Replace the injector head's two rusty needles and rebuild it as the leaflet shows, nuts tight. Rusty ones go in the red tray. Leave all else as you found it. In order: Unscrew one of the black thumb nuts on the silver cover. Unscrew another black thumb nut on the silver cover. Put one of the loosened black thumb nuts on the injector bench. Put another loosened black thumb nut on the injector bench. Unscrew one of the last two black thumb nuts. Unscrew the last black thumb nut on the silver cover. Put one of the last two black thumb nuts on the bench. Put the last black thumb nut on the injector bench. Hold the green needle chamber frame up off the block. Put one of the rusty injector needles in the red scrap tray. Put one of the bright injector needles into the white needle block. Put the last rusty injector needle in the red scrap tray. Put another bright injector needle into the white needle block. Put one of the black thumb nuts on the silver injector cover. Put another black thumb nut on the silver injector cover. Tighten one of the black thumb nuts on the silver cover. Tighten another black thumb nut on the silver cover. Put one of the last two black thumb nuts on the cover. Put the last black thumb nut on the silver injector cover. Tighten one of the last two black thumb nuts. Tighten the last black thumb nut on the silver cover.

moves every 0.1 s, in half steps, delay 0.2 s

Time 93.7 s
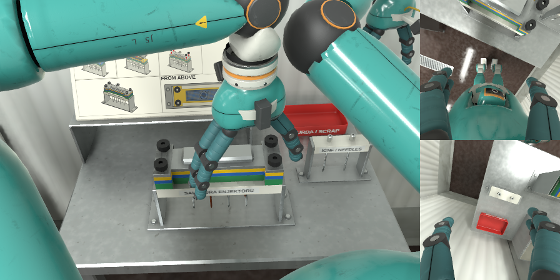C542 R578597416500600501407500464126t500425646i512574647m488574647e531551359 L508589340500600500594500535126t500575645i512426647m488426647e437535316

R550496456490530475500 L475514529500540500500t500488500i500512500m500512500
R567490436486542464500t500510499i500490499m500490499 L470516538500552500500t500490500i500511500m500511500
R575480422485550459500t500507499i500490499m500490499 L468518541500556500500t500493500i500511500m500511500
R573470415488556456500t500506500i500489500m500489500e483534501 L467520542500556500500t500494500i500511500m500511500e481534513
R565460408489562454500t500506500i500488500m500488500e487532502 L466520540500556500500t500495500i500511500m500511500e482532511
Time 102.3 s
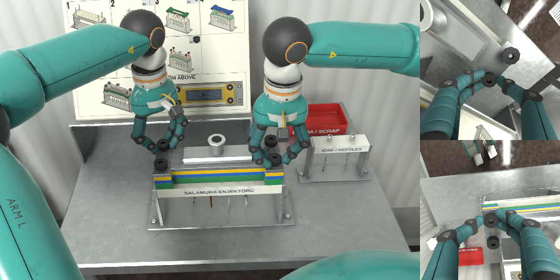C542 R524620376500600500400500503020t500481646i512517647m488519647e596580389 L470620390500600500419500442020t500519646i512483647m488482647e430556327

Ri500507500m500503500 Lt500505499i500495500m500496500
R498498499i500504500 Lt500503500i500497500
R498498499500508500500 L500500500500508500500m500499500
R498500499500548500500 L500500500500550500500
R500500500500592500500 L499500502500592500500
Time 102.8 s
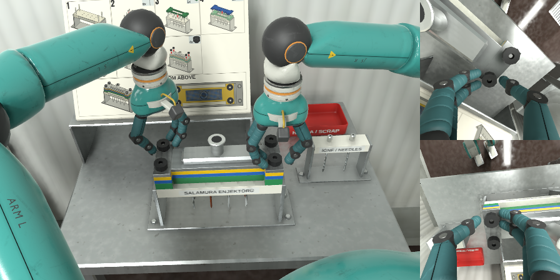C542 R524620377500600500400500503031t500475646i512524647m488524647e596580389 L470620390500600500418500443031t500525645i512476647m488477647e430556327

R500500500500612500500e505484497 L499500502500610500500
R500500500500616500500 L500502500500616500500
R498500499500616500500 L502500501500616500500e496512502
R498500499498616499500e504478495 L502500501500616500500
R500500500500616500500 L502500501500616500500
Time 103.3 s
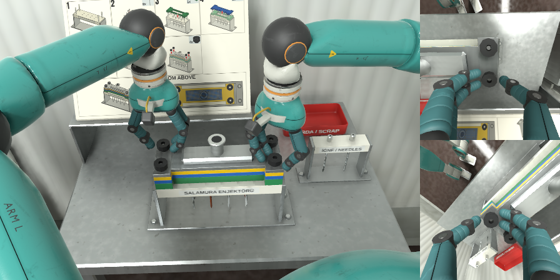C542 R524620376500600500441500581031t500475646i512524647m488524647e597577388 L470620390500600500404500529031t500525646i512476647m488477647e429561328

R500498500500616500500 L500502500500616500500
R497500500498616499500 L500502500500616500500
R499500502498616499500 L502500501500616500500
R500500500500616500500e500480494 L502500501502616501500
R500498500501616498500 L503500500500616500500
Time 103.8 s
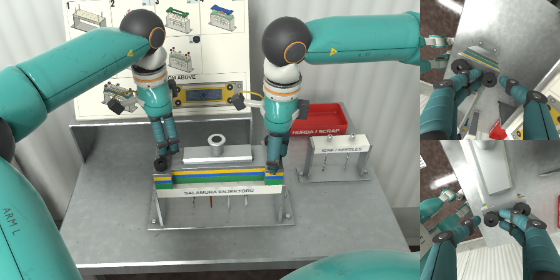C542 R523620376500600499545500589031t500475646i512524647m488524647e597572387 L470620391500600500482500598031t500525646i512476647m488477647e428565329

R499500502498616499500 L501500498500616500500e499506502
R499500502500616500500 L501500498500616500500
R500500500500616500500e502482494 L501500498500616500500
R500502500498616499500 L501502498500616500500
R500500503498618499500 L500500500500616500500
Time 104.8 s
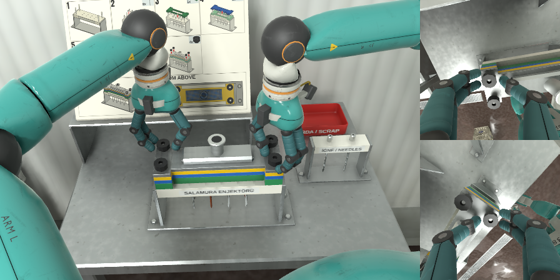C542 R524620377500600500545500411032t500475646i512524647m488524647e599562384 L471620390500600500590500456031t500525646i512476647m488477647e427572331

R502500501498616499500 L500500500500616500500
R500498500500616500500t500504500i500495500m500495500e501476490 L500498500500616500500t500495500i500504500m500505500
R501500498500616500500t500505500i500494500m500494500 L498502499500616500500t500494500i500505500
R501500498500608500500t500505500i500494500m500494500 L497500500500608500500i500505500m500505500
R500500500498570499500t500505500i500494500m500494500 L499500502500570500500t500494500i500505500m500505500
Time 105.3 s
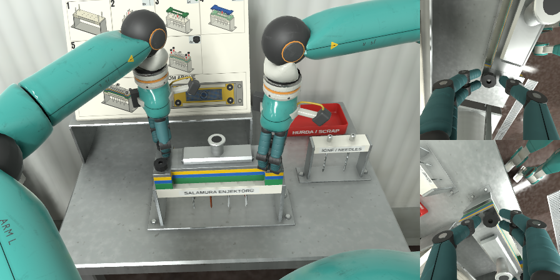C542 R524620377500600500441500419028t500477645i512522647m488522647e599557382 L471620390500600500502500400027t500523646i512478647m488479647e426574331

R500500500498526499500t500505500i500494500m500494500 Lt500494500i500505500m500501500
R500500500500504500500t500501500i500494500m500493500 L500500500t500499500i500505500
R500500500500490500500t500505498i500496498m500495498 L500500500500490500500t500500499i500502500
R500500500500448500500t500513495i500491496m500490496 L500500500500450500500t500490496i500506497m500508497
R500500500500406500500t500521490i500486493m500485492 L500500500500406500500t500482492i500511495m500514495
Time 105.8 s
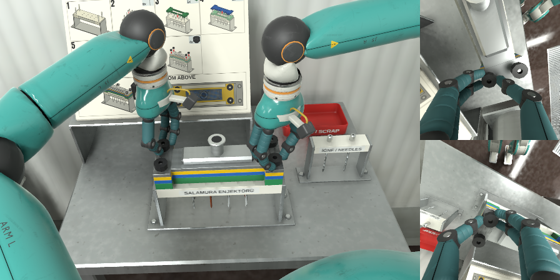C542 R524620377500600500414500450018t500480646i512516648m488516648e599556382 L470620390500600500462500407020t500519646i512483647m488481647e426575331

R500500500502386501500t500517493i500489495m500488495e500514506 L502500501500386500500e503488500
R500500500502384501500m500488495 L502498501500384500500t500483493i500511496m500513496
R500498500502382501500t500518492i500488495m500487494 L500498500500382500500t500481492i500512495m500514495
R498498499500382500500t500520491i500486494m500485493 L500498500500382500500t500479491i500514495m500516494
R498498499500384500500t500521490i500485494m500484493e498512506 L500498500500384500500t500478490i500515494m500517493e503484500
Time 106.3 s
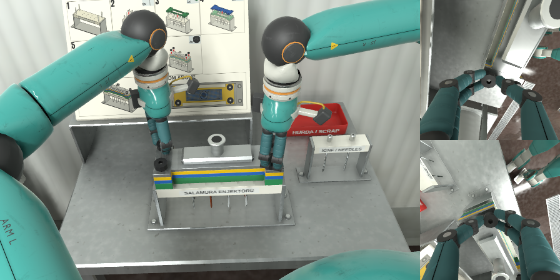C542 R524620377500600500488500401015t500482645i512515646m488515647e599561384 L471620390500600500550500414016t500517645i512485646m488483646e426572331

R498498499500384500500 L500498500500384500500t500479490
R498498499502384501500 L500498500500384500500
R500498497500384503500 L500498500500384500500
R500498497500382500500e499512504 L498498499500382500500
R500498497500382500500 L498498499500382500500
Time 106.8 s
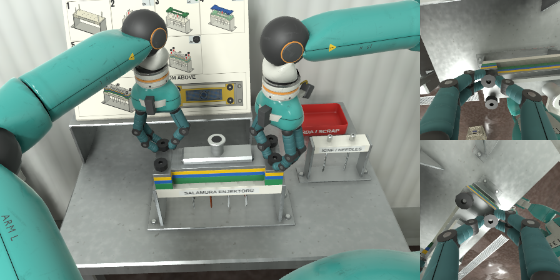C542 R523620377500600500583500445015t500483645i512515646m488515646e598566386 L471620391500600500600500507015t500516645i512485646m488483646e427569330

R500498497502382501500 L498498499500382500500
R501498498500384503500 L500498497500384500500e501482498
R501498498500384500500e499514504 L500498497500384500500
R501498498500384500500 L500498497500384500500
R501498498502384501500 L500498497500384500500
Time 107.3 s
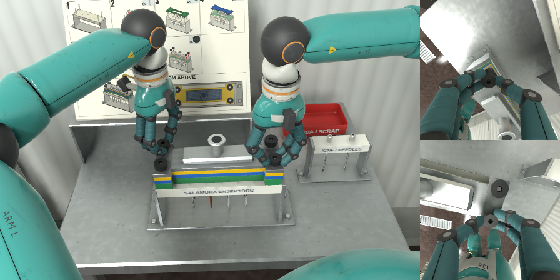C542 R523620377500600500586500551015t500483645i512515646m488515646e597570387 L471620391500600500538500593015t500516645i512485646m488483646e427566329

R501498498500384503500e500514503 L501498498500384500500
R501498498500382500500 L501498498500382500500
R503498500500382500500 L503498497500382500500
R503498500499382502500e500514503 L503498497500384500500
R503498500500382500500 L501498498500384500500e508478497
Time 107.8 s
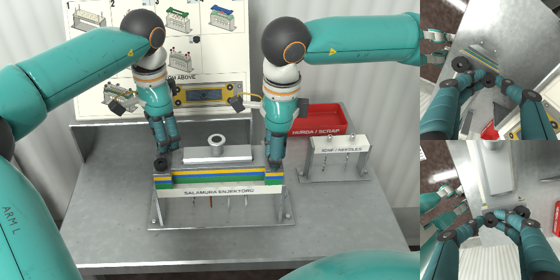C542 R524620377500600500493500600015t500483645i512515646m488515646e597575388 L470620391500600500434500575015t500516645i512485646m488483646e428562328

R503498500502384501500 L501498498500384500500
R503498500499384502500 L503498500500382500500
R502498501500382500500 L503498500500382500500
R502498501500392500500t500515494i500488496m500488496e496510502 L503498500503392500500t500484494i500512496m500513496
R500498500500432500500t500505498i500496499m500496499 L503498500502432501500t500494498i500504499m500504499
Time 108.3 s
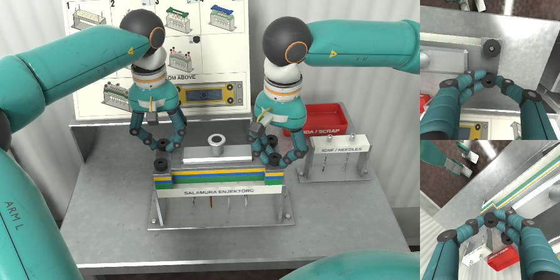C542 R524620377500600500407500538015t500483645i512515646m488515646e596580389 L470620390500600499403500474015t500516645i512485646m488484646e430557327

R500500500500474500500t500499500i500501500m500501500 L502498501500474500500t500501500i500499500m500499500
R500500500500494500500t500498500i500502500m500502500 Lt500502500i500498500m500498500
Rt500497500i500503500m500503500 Lt500502500i500496500m500497500
Rt500496500i500504500m500504500 L500500500500500500500t500503500i500495500m500496500
Rt500495500i500507500m500507500 Lt500505499i500494500m500495500
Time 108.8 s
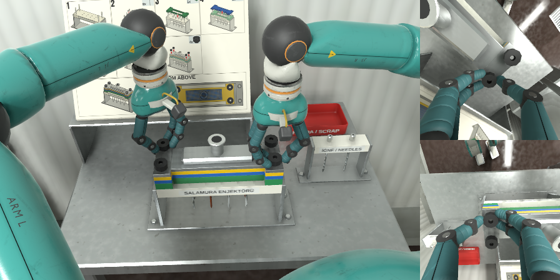C542 R524620377500600500400500496020t500480645i512517647m488517647e596580389 L470620390500600500422500437020t500520646i512483646m488482647e430556327

Rt500497500
Ri500503500m500503500 Lm500498500
R500500500500508500500 L500500500500508500500t500501500
R501500498500550500500 L500500500500550500500
R501500498500594500500 L499500502500594500500
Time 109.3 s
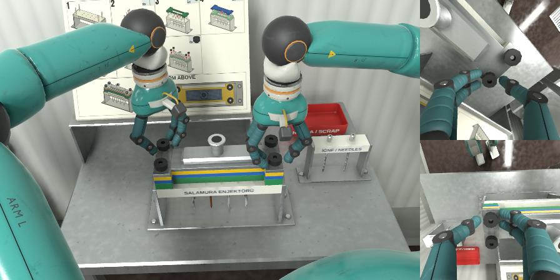C542 R524620377500600500400500497031t500476645i512524647m488524647e596580389 L470620390500600500422500438031t500525645i512477646m488477647e430556327

R500498500500612500500e505482497 L499500502500612500500
R498498499498616499500 L499500502500616500500
R498500499498618499500 L500500500500618500500
R500500500500618500500e504480495 L500500500500618500500e497510503
R500500500500618500500 L502500501500618500500
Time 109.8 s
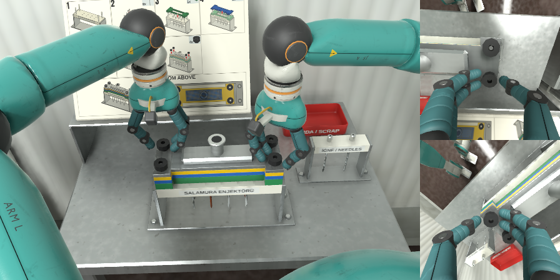C542 R524620376500600500436500577031t500476645i512524647m488524647e597577388 L470620390500600500403500523031t500525645i512477646m488477647e428561328

R498498499500618500500 L502500501500616500500
R497500500498618499500e501480496 L502500501499618502500
R499500502498618499500 L502500501500618500500
R499500502500618500500 L500500500500616500500
R499500502500616500500 L501500498500616500500
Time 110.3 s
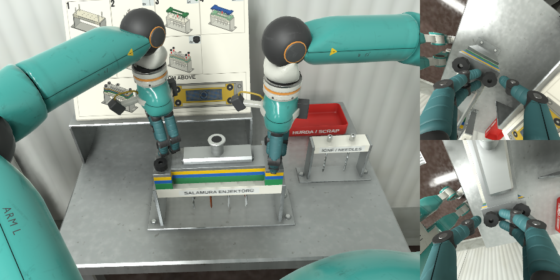C542 R524620376500600500542500591031t500476645i512524647m488524647e598571387 L471619391500600500479500598031t500525645i512477646m488477647e428565329

R500500500498616499500e501482496 L503500500500618500500
R500500500498616499500 L503500500500618500500
R500500500500616500500 L501502498500616500500
R502500501500618497500e502480494 L500502497500616500500e496506499
R499498502498618499500 L500500500500616500500
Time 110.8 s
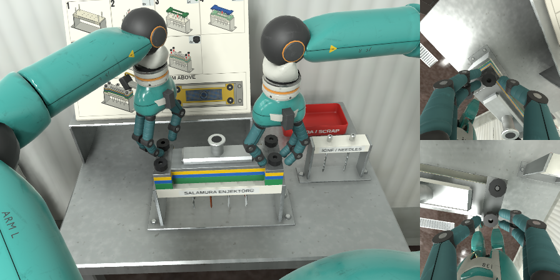C542 R523620377500600500600500503031t500476645i512524647m488524647e598568386 L471620390500600500578500563031t500525645i512477646m488477647e427569330

R499498502500618500500 L500498500500618500500
R502500501500616500500 L501500498500618500500
R502500501498616499500e502476491 L498500499500618500500
R500500500498616499500 L498500499500616500500
R500500500501618498500 L498500499500616500500
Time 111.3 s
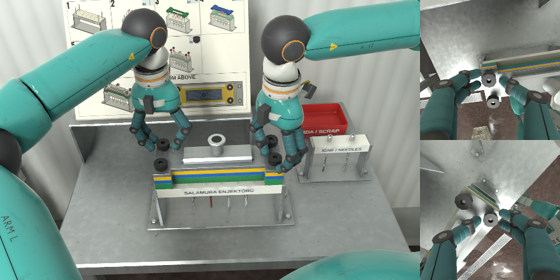C542 R524620377500600500547500412031t500476645i512524647m488524647e599562384 L471620390500600500591500458031t500525645i512477646m488477647e427571331

R501502498498618499500 L500502500500616500500
R501500498498618499500t500503501i500495500m500495500 L500500500500618500500t500496500i500504500m500504500
R503498500498618499500t500504501m500494500e501478490 L498500499499618502500m500505500
R500498500500608500500t500505500i500495500m500494500 L497500500499610502500t500496500i500505500m500505500e500502500
R500500500500568500500t500506500i500494500m500494500 L500500500500570500500t500496500i500505500m500505500
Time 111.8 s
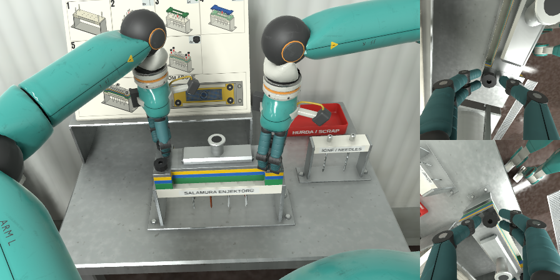C542 R524620377500600500441500419027t500477646i512522647m488522647e599557382 L471620390500600500502500400028t500523645i512478646m488478647e426574331

R500500500500526500500t500506500i500495500m500494500 L500498500500526500500t500496500i500505500m500505500
Rt500501500i500498500m500494500 L500500500t500501500i500505500m500501500
R500500500500490500500t500506497i500496498m500496498 L500500500500490500500t500499500i500501500m500502499
R500502500500448500500t500514494i500489496m500490496 L500500500500448500500t500491497i500506498m500507497
R500500500500406500500t500522490i500484493m500485493 L500500500500406500500t500482493i500511495m500513495
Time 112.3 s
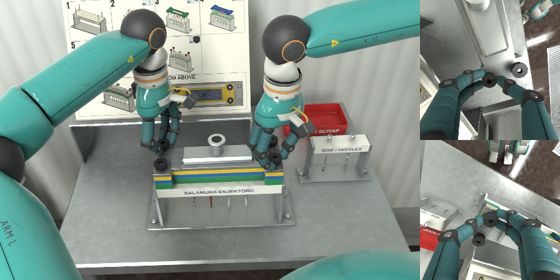C542 R524619377500600500414500450019t500480647i512518647m488516648e599556381 L471620390500600500462500408021t500521646i512484647m488482647e426574331

R500500500500388500500t500522490i500483493m500484493 L500500500500386500500t500479491i500515494m500518493
R498500499502384501500t500522490m500484493e498514506 L500498500500384500500
R498498499502382501500 L500498500500384500500m500518493
R498498499502382501500 L500498500500382500500e501484496
R498498499500384500500 L500498500500382500500
